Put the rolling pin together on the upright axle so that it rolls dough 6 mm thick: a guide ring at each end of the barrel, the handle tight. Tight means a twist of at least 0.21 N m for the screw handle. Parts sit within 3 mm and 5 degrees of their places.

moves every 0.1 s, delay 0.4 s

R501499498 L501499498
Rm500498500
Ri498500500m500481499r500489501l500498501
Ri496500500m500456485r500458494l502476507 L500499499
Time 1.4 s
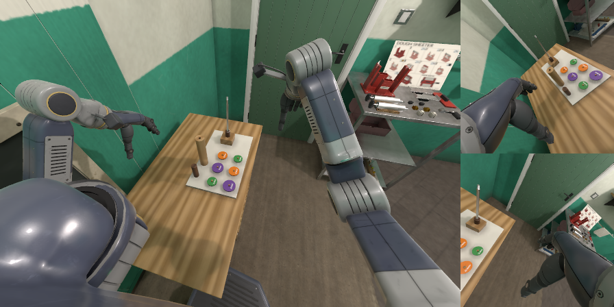C549 R539586366500600500537500593096t515488623i521606624m504606625r487607622l472604602e563585292 L425595343500600500463500407096t515512623i521394624m504394625r487393622l472396602e390602276 E523548

Ri495500500m502445462r502437467l506446496
Rm502459456r503449447l507439468
Ri498500500m502482469r502477457l505461455
Rl501488464
Rm500499494r500500496l500500486
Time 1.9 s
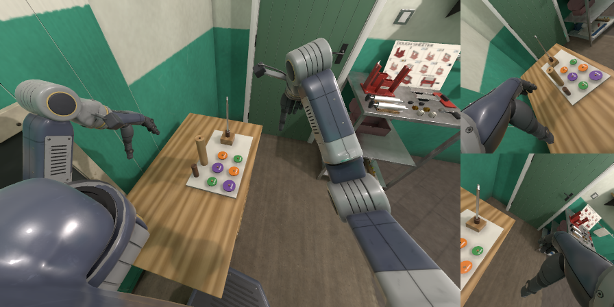C549 R539586366500600500537500593086t515488623i518605624m504572617r487577620l473589608e563585292 L425595343500600500463500407096t515512623i521394624m504394625r487393622l472396602e390602276 E523548

Rm500500495r500500498l501500497
R500497499r500500498l501500498 L501497498
R500491499r500500498e499491500 L501490498e500491500
R500482498r500500498e500483500 L500482499e501483500
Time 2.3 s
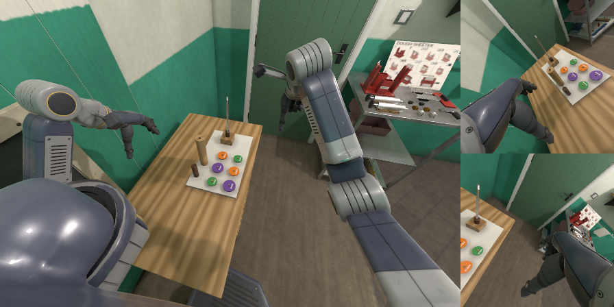C549 R539586366500600500537500593072t515488623i516605624m506543579r490540571l478538564e563585292 L425595343500600500463500407096t515512623i521394624m504394625r487393622l472396602e390602276 E523548

R501476498r500500498l500501499e500477500 L500476498e500477501
R501474498e499475501 L501473498e498475503
R501474498r500500498l500501499e499476501 L501474499e499476503
R501477498r500501499e500478500 L501478499e500479501
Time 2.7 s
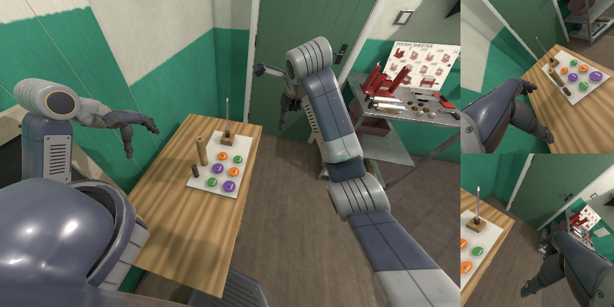C549 R539585366500600500537500593072t515488623i516605624m506544574r490540569l479538561e562586292 L425595343500600500463500407096t515512623i521394624m504394625r487393622l472396602e390603276 E523548

R501479499e500479500 L501479498e500480500
R500483499e500482499 L501483498e501483499
R500490498e500489498 L501490498e503489497
hold
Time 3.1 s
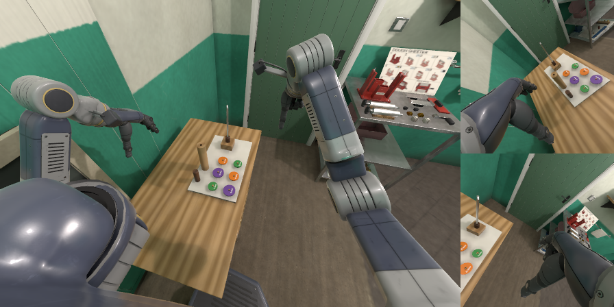C549 R539584366500600500537500593072t515488623i515605624m506544574r490540567l479539560e562585292 L425594344500600500463500407096t515512623i521394624m504394625r487393622l472396602e390602277 E523548

hold
L500499499
hold
hold
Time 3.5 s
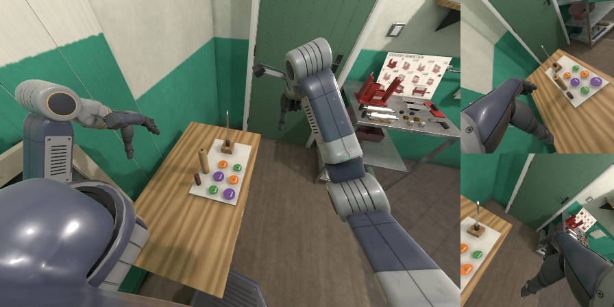C549 R539586366500600500537500593072t515488623i515605624m506544574r490540566l479539560e562586292 L425596343500600500463500407096t515512623i521394624m504394625r487393622l472396602e390603276 E523548

hold
B501498502
B502496505
B503494507
B504493508
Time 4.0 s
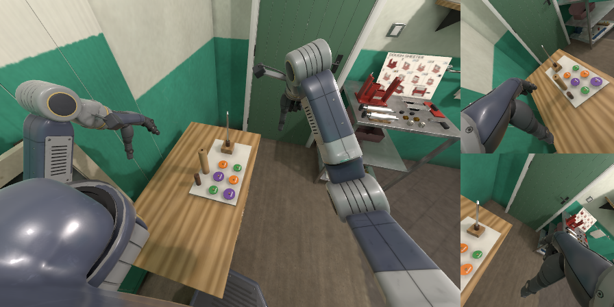C549 R539586366500600500537500593072t515488623i515605624m506544574r490540566l479539560e562585292 L425596343500600500463500407096t515512623i521394624m504394625r487393622l472396602e390603276 E523548

B504492509
B504491509
B505492509
B504493508
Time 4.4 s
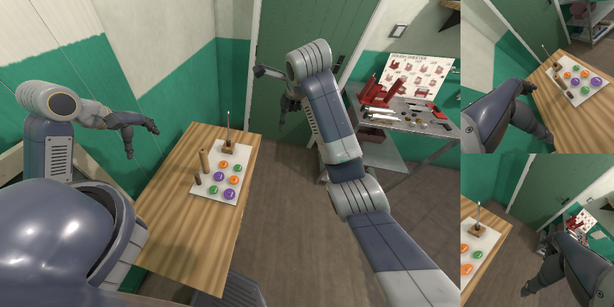C549 R539586366500600500537500593072t515488623i515605624m506544574r490540566l479539560e563585292 L425596343500600500463500407096t515512623i521394624m504394625r487393622l472396602e391603276 E523548

B503494507
B502495506
B502497504
hold
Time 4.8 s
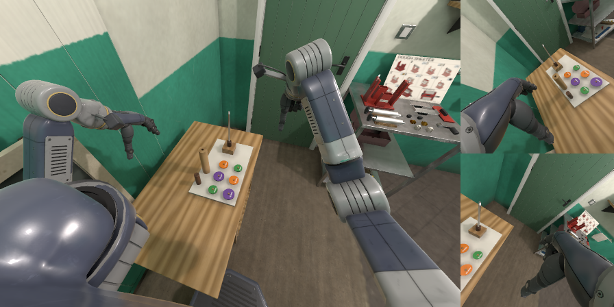C549 R539586366500600500537500593072t515488623i515605624m506544574r490540566l479539560e562585292 L425595343500600500463500407096t515512623i521394624m504394625r487393622l472396602e390603276 E523548

hold
hold
hold
hold
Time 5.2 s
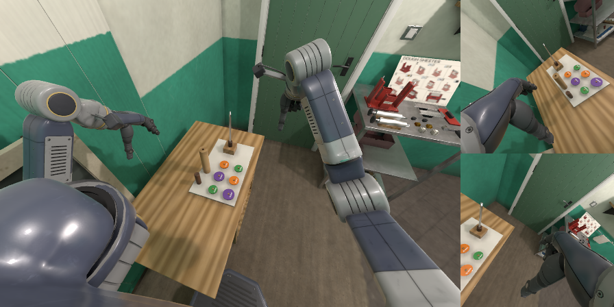C549 R539586366500600500537500593072t515488623i515605624m506544574r490540566l479539560e562585292 L425596343500600500463500407096t515512623i521394624m504394625r487393622l472396602e390603276 E523548

hold
hold
hold
hold
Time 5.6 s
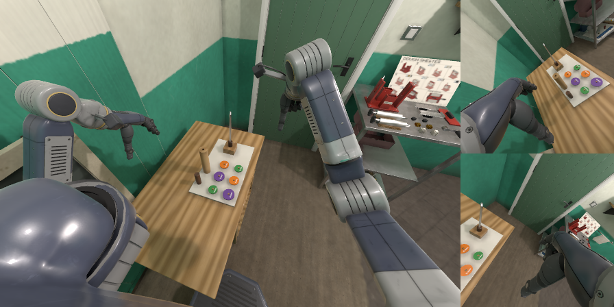C549 R539586366500600500537500593072t515488623i515605624m506544574r490540566l479539560e563585292 L425596343500600500463500407096t515512623i521394624m504394625r487393622l472396602e391603276 E523548

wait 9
E488507
E461523
E428542
E402557
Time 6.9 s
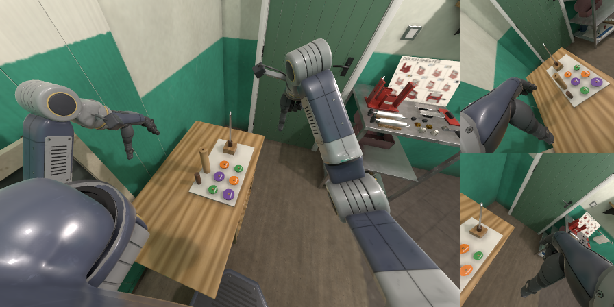C549 R539586366500600500537500593072t515488623i515605624m506544574r490540566l479539560e562585292 L425596343500600500463500407096t515512623i521394624m504394625r487393622l472396602e390603276 E523548

E393563
E404556
E434539
hold
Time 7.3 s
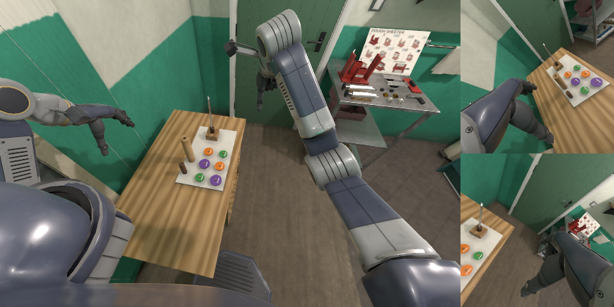C555 R513584373500600500519500598072t515488623i515605624m506544574r490540566l479539560e550583305 L405593329500600500481500402096t515512623i521394624m504394625r487393622l472396602e384600256 E512555

hold
hold
hold
hold
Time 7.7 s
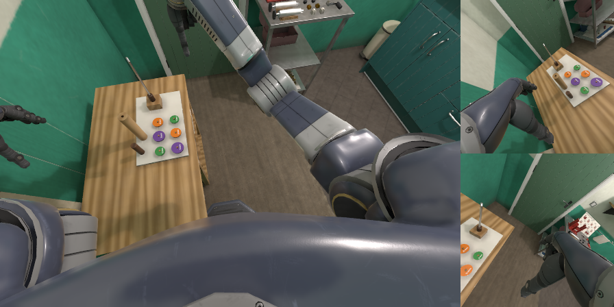C568 R458580373500600500481500598072t515488623i515605624m506544574r490540566l479539560e518580323 L375590291500600500519500402096t515512623i521394624m504394625r487393622l472396602e383597216 E490568

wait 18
R512507498497497500500
R523516497494494500500
R534523496491491499500
R541527495488489499500
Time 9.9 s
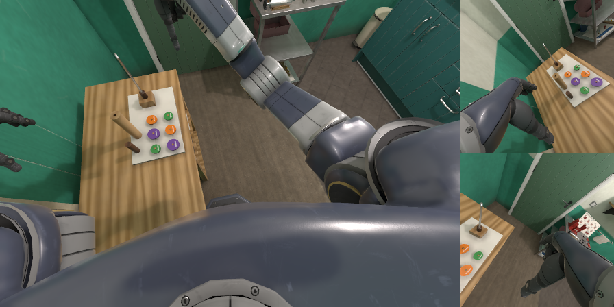C569 R455580372500600500478500598072t515488623i515605624m506544574r490540566l479539560e516579324 L373590288500600500522500402096t515512623i521394624m504394625r487393622l472396602e383597213 E488569

R543530495487488499500
R543531495487488499500
R543531495487488499500
R542531495487488499500
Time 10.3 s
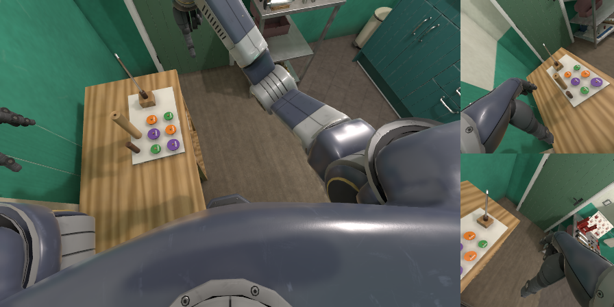C569 R465588370502599489468511594072t515488623i515606624m506544574r490540566l479539560e522585324 L373590288500600500522500402096t515512623i521394624m504394625r487393622l472396602e383597213 E488569

R543532494487488499500
R543532494487488499500
R543531495487488499500
R543531495487488499500
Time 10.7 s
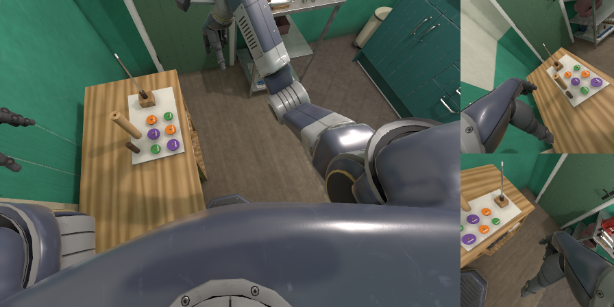C569 R484602368507595471452529583072t515488623i515606624m506544574r490540566l479539560e534595322 L373590288500600500522500402096t515512623i521394624m504394625r487393622l472396602e383597213 E488569

R542532495488488499500
R542532494488488499500
R541530494488488499500
R538528495489489499500
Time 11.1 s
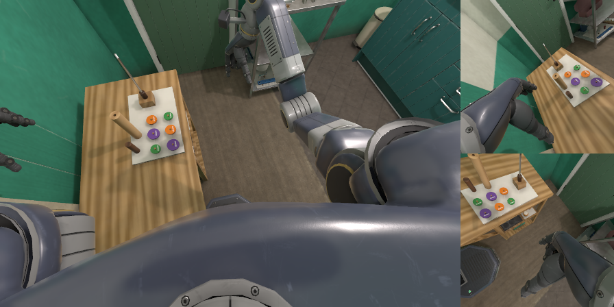C569 R503616366516588455439545565072t515488623i515606624m506544574r490540566l479539560e544601319 L373590288500600500522500402096t515512623i521394624m504394625r487393622l472396602e383597213 E488569

R530522496491492499500
R520515497494494499500
R510507498
hold
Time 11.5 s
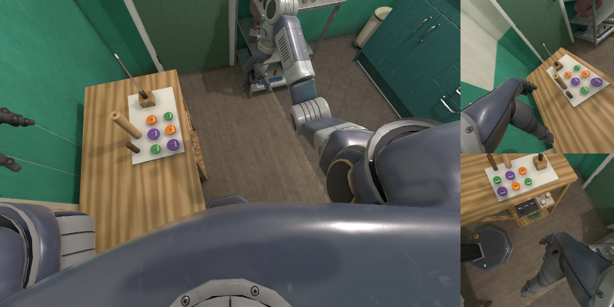C569 R521629363527578443429556543072t515488623i515606624m506544574r490540566l479539560e551603317 L373590288500600500522500402096t515512623i521394624m504394625r487393622l472396602e383597213 E488569

R501500499
hold
R501499499
hold
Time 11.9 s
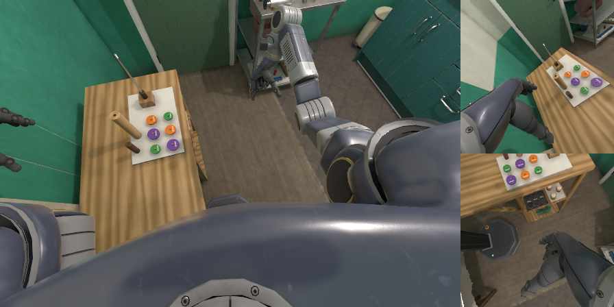C569 R529635362532573439427560534072t515488623i515606624m506544574r490540566l479539560e554603317 L373590288500600500522500402096t515512623i521394624m504394625r487393622l472396602e383597213 E488569

B502498500
B510490500
B520480500
B529471501
B536464500
B540460500
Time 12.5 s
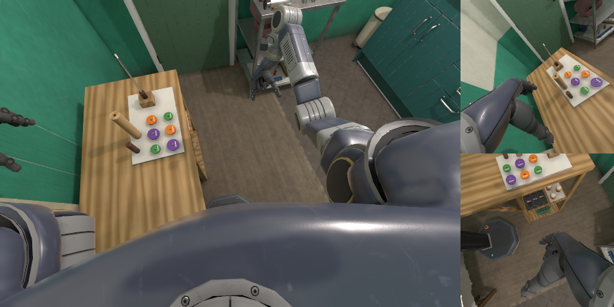C569 R529635362532573439427560534072t515488623i515606624m506544574r490540566l479539560e554603317 L373590288500600500522500402096t515512623i521394624m504394625r487393622l472396602e383597213 E488569

B541459500
B540460501
B536465501
B528472501
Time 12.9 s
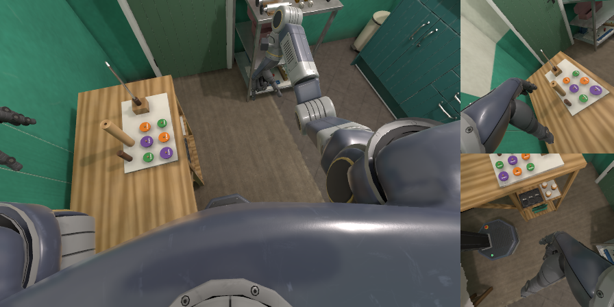C569 R529635363532573440427560534072t515488623i515606624m506544574r490540566l479539560e555602318 L374590289500600500522500402096t515512623i521394624m504394625r487393622l472396602e384596214 E488569

B519481500
B510490500
B503496502
B502496507
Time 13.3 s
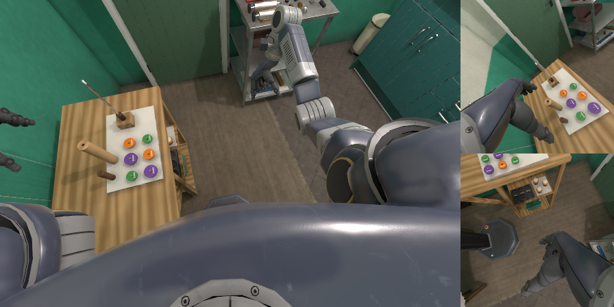C570 R528635362532573439427560534072t515488623i515606624m506544574r490540566l479539560e554603315 L373589288500600500522500402096t515512623i521394624m504394625r487393622l472396602e382597212 E488569

B506492514
B510487520
B513483527
B516479533
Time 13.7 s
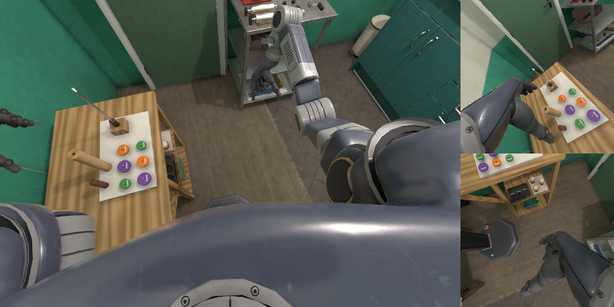C570 R528635361531573439427560534072t515488623i515606624m506544574r490540566l479539560e554603315 L373589287500600500522500402096t515512623i521394624m504394625r487393622l472396602e382597211 E488569

B519476539
B522472545
B525469550
B527466555
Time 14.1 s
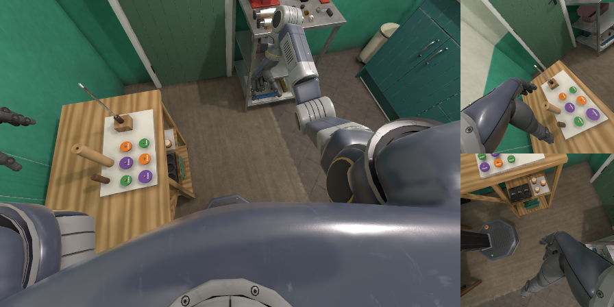C569 R529635363532573439427560534072t515488623i515606624m506544574r490540566l479539560e555602317 L373590289500600500522500402096t515512623i521394624m504394625r487393622l472396602e383596214 E488569

B530464560
B532461565
B534459569
B536457572
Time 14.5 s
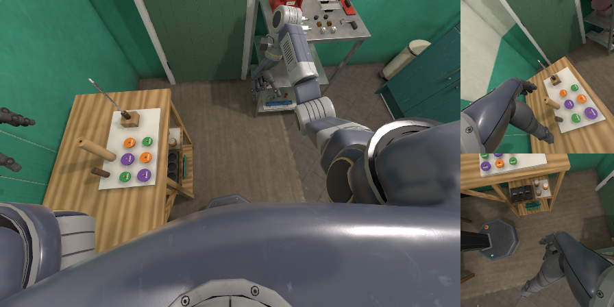C569 R529635363532573439427560534072t515488623i515606624m506544574r490540566l479539560e555603317 L373590288500600500522500402096t515512623i521394624m504394625r487393622l472396602e383597214 E488569

B538455575
B539453578
B540452580
B541451581
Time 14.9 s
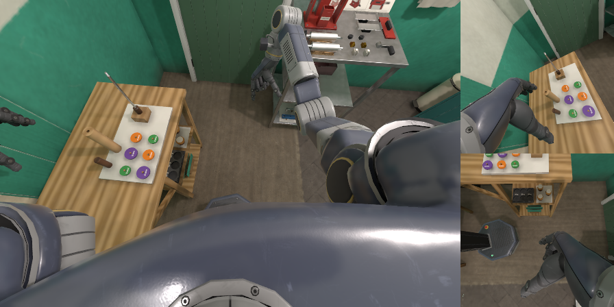C569 R529635363532573439427560534072t515488623i515606624m506544574r490540566l479539560e554602317 L373590288500600500522500402096t515512623i521394624m504394625r487393622l472396602e383597213 E488569

B542450582
B543450583
B543451584
B542451583
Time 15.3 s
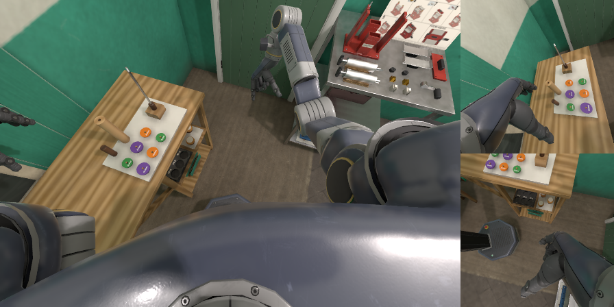C569 R528635363532573439427560534072t515488623i515606624m506544574r490540566l479539560e554603317 L373589288500600500522500402096t515512623i521394624m504394625r487393622l472396602e383597213 E488569

B541451582
B540452580
B539453578
B538455576
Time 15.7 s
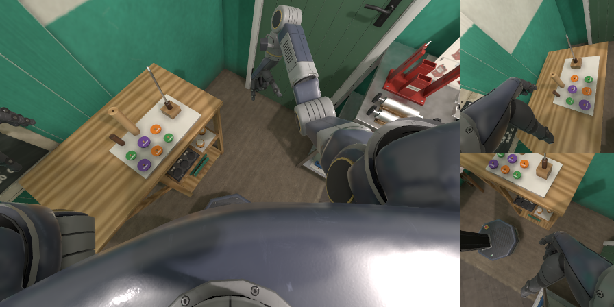C569 R528635363532573439427560534072t515488623i515606624m506544574r490540566l479539560e553602317 L373589288500600500522500402096t515512623i521394624m504394625r487393622l472396602e382597213 E488569

B537457573
B535458569
B532460565
B530463561
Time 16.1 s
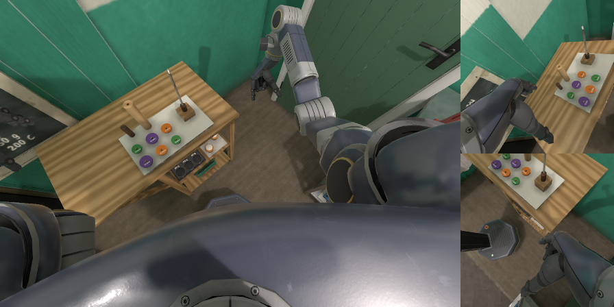C569 R528635362532573439427560534072t515488623i515606624m506544574r490540566l479539560e554603317 L373589288500600500522500402096t515512623i521394624m504394625r487393622l472396602e383597213 E488569

B528466556
B525469551
B522472546
B519475540
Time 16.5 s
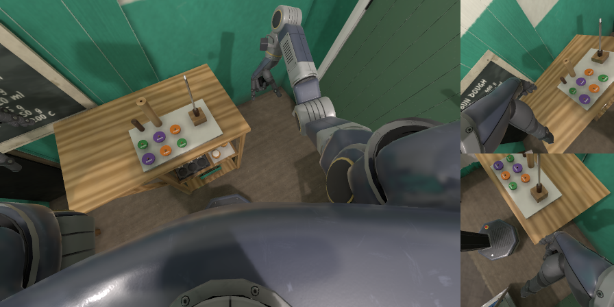C569 R528635362532573439427560534072t515488623i515606624m506544574r490540566l479539560e554603316 L373589288500600500522500402096t515512623i521394624m504394625r487393622l472396602e383597213 E488569

B516479534
B513483528
B510487521
B507490515
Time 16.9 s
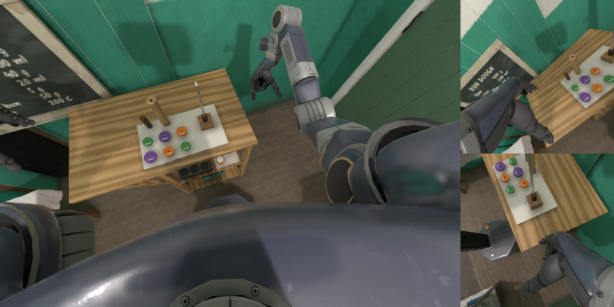C569 R529635362532573439427560534072t515488623i515606624m506544574r490540566l479539560e554603316 L373589288500600500522500402096t515512623i521394624m504394625r487393622l472396602e383597212 E488569

B504494509
hold
hold
hold
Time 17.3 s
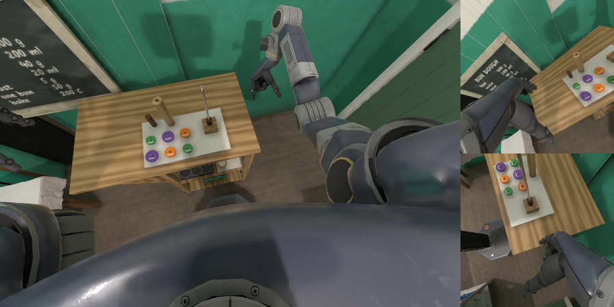C569 R529635362532573439427560534072t515488623i515606624m506544574r490540566l479539560e554603316 L373589288500600500522500402096t515512623i521394624m504394625r487393622l472396602e383597212 E488569

hold
hold
hold
hold
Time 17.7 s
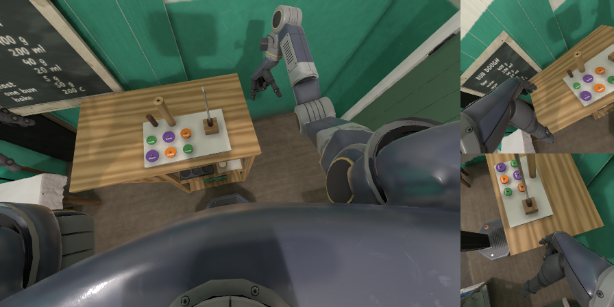C569 R529635362532573439427560534072t515488623i515606624m506544574r490540566l479539560e554603316 L373589288500600500522500402096t515512623i521394624m504394625r487393622l472396602e383597213 E488569

hold
hold
E505496
E526481
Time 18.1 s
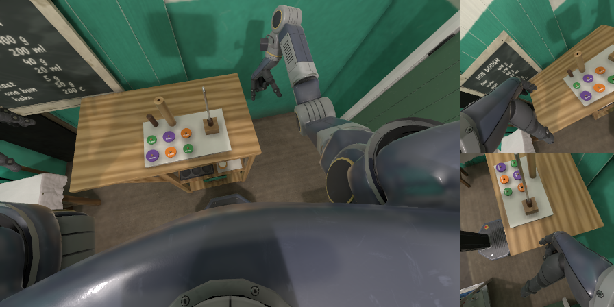C569 R529635362532573439427560534072t515488623i515606624m506544574r490540566l479539560e554603317 L373590288500600500522500402096t515512623i521394624m504394625r487393622l472396602e383597213 E488569

E553461
E573446
E571447
E549464
hold
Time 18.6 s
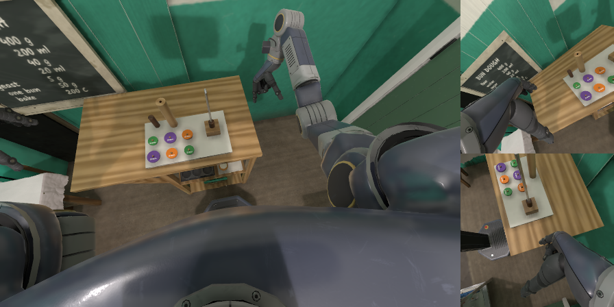C568 R533635361530573438428560536072t515488623i515606624m506544574r490540566l479539560e557603314 L375590291500600500519500402096t515512623i521394624m504394625r487393622l472396602e382597216 E490567

hold
hold
hold
hold
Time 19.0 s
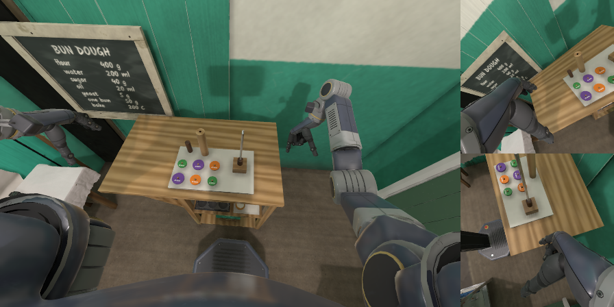C556 R567639342511573432441560555072t515488623i515606624m506544574r490540566l479539560e577606291 L396593320500600500490500400096t515512623i521394624m504394625r487393622l472396602e382600246 E506555

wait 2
L501499501501500499500
L502497505502501498500
L503494510503502496500e503504512
L505492516505502493500e506508518
L507491522507502490500e509511522
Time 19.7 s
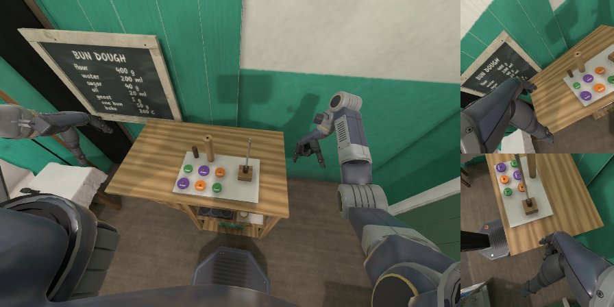C555 R570639339509573432443560557072t515488623i515606624m506544574r490540566l479539560e579607288 L399594323500600500487500401096t515512623i521394624m504394625r487393622l472396602e382601249 E508554

L508490526508503487500e511512524
L509490529509504484500e515513527
L511490532510504482500e519515529
L512493534509503480500e524516531
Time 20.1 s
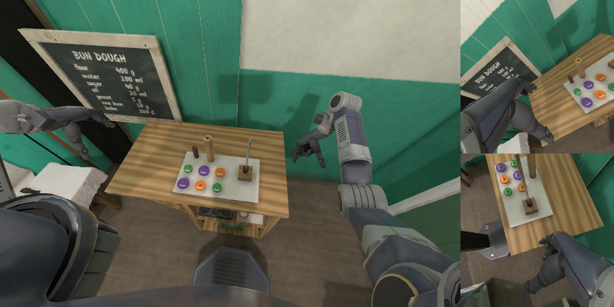C555 R570639339509573432443560557072t515488623i515606624m506544574r490540566l479539560e579607288 L400592328507600504485505401096t515512623i521394624m504394625r487393622l472396602e383603254 E508554

L513497536508503477500e528516531
L515502537507504475500e532517529
L518509536505503474500e535517526
L520518535502502474500e538517522
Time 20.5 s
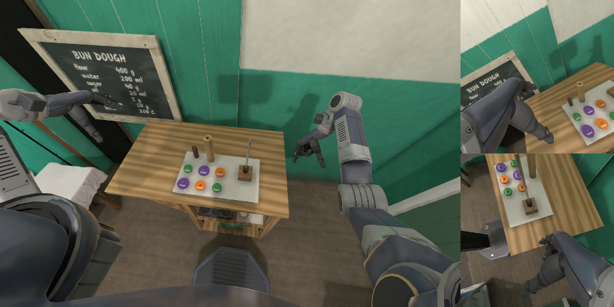C555 R570639339509573432443560557072t515488623i515606624m506544574r490540566l479539560e579607288 L405587342530594517483522404096t515512623i521394624m504394625r487393622l472396602e390608265 E508554

L522526534500502474500e540516518
L525533531498501473500e540515513
L529540527496501474500e540514507
L532547522493500476500e539513503
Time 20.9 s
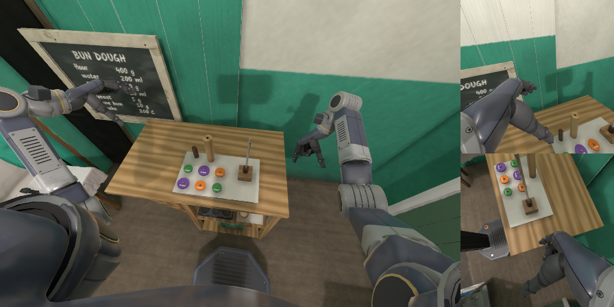C555 R570639339509573432443560557072t515488623i515606624m506544574r490540566l479539560e579607287 L412587359564574523490537408096t515512623i521394624m504394625r487393622l472396602e403615278 E508554

L534551516491500478500e536512499
L536553511490500481500e533510496
L536553505490499483500e529508494
L534551500490499486500e525507492
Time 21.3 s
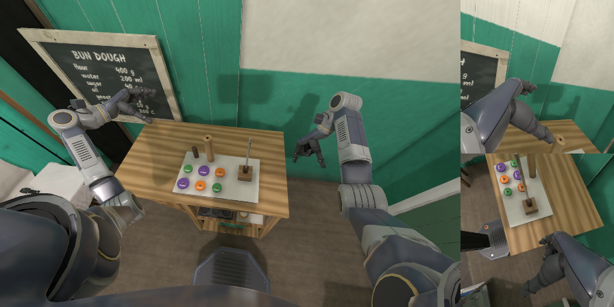C555 R570639339509573432443560557072t515488623i515606624m506544574r490540566l479539560e578607287 L423601373588543519502536407096t515512623i521394624m504394625r487393622l472396602e420622284 E508554

L531546496490499488500e520506493
L527540494490500491500e516505493
L522533493492500493500e512504494
L516525494494500495500e509502496
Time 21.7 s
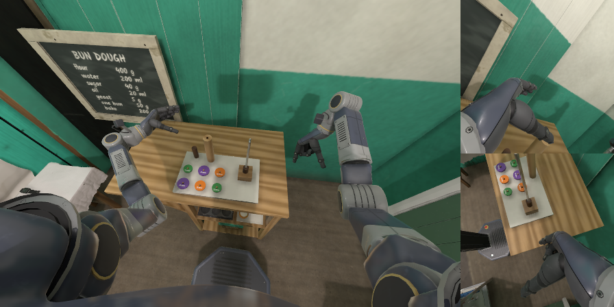C555 R570639339509573432443560557072t515488623i515606624m506544574r490540566l479539560e578607287 L439624379598516515511520403096t515512623i521394624m504394625r487393622l472396602e435627283 E508554

L511516495496500497500e506501498
L505507497e503500499
L502502498499500500500e500499500
hold
